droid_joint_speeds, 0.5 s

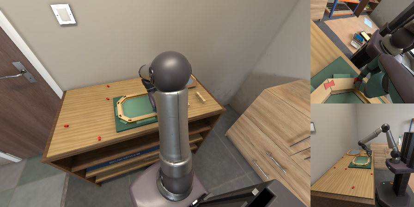R joints 15 26 1 94 -10 99 166, 379 -125 67, -6 2 -100, -100 -3 6, 0, tips 17 38 124, 18 55 126, 6 45 63, -10 43 56, -22 42 50. Torso joints 537. Base. Camera 11 114 603, 59 -34 -73, -49 -87 0

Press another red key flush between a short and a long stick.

[0.01, -0.03, 0.00, 0.03, 0.01, -0.06, -0.01, 0.99, 0.000, 0.000, 0.000, 0.000, 0.000, 0.000, 0.000, 0.000, 0.000, 0.000, 0.000, 0.000, 0.000, 0.000, 0.000, 0.000, 0.000, 0.000, 0.000]
